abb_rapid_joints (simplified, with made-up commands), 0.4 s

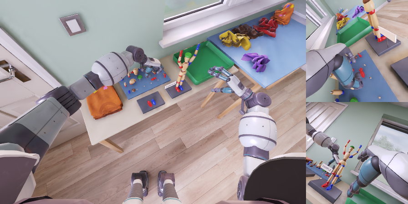R joints 9 21 21 89 116 -69 -88, 593 -354 902, 56 66 -50, 33 38 87, 119, tips 21 -14 152, 30 130 154, 6 130 154. L joints 58 24 -60 74 64 -52 -25, 745 -3 781, 0 0 -100, -49 87 0, 26, tips 24 -26 134, 25 -90 135, 9 -54 93. Torso joints 545. Base. Camera 124 0 1505, 47 0 -88, 1 -100 0
T_ROB_R: MoveAbsJ [9.5,20.9,21.1,89.3,116.3,-69.3,-87.7], v10, fine, tool0;
T_ROB_R: g_MoveTo 119.0;
T_ROB_R: Set_thumb [21.3,-13.7,151.9];
T_ROB_R: Set_index [29.9,129.7,153.6];
T_ROB_R: Set_middle [5.8,130.3,154.5];
T_ROB_L: MoveAbsJ [57.7,23.8,-60.0,74.5,64.4,-51.9,-25.3], v10, fine, tool0;
T_ROB_L: g_MoveTo 25.8;
T_ROB_L: Set_thumb [24.3,-25.9,133.6];
T_ROB_L: Set_index [24.7,-90.2,135.1];
T_ROB_L: Set_middle [8.6,-54.0,93.0];
Set_torso [545.3];
Set_base [0.0,0.0,0.0];

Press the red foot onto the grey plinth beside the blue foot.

T_ROB_R: Set_thumb [21.2,-13.5,151.9];
T_ROB_R: Set_index [30.0,129.5,153.6];
T_ROB_R: Set_middle [5.7,130.2,154.5];
T_ROB_L: MoveAbsJ [57.2,23.4,-60.1,73.3,64.5,-51.0,-26.4], v30, fine, tool0;
T_ROB_L: g_MoveTo 26.1;
T_ROB_L: Set_thumb [24.4,-25.7,134.0];
T_ROB_L: Set_index [25.1,-90.9,135.1];
T_ROB_L: Set_middle [8.6,-54.0,93.1];
Set_base [0.0,-0.1,0.0];
